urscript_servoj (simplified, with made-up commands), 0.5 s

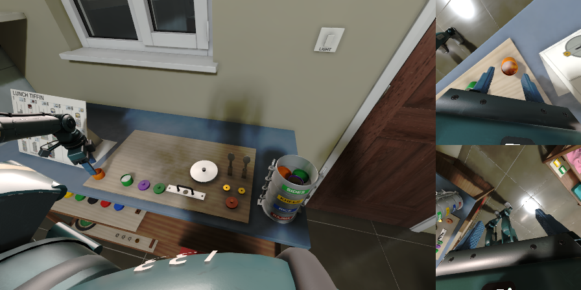R joints 148 92 -118 127 -72 114 -112, 281 -380 380, 0 1 -100, -48 -88 -1, 110. L joints 80 83 -117 60 109 -58 114, 326 672 80, 0 0 -100, 63 78 0, 58. Torso joints 483. Base. Head 23 43. Camera 106 33 616, 67 29 -68, 39 -92 0
right: servoj([2.5890, 1.6118, -2.0649, 2.2244, -1.2552, 1.9981, -1.9470])
right: rq_move(0)
left: servoj([1.4029, 1.4413, -2.0377, 1.0479, 1.8980, -1.0209, 1.9836])
left: rq_move(120)
set_torso([0.483])
set_base([0.000, 0.000, 0.0000])
set_head([0.4008, 0.7496])

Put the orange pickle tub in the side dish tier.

right: servoj([2.5882, 1.6121, -2.0657, 2.2249, -1.2559, 1.9973, -1.9472])
left: servoj([1.3842, 1.4270, -2.0459, 1.0331, 1.9180, -0.9976, 1.9729])
set_head([0.3980, 0.7492])
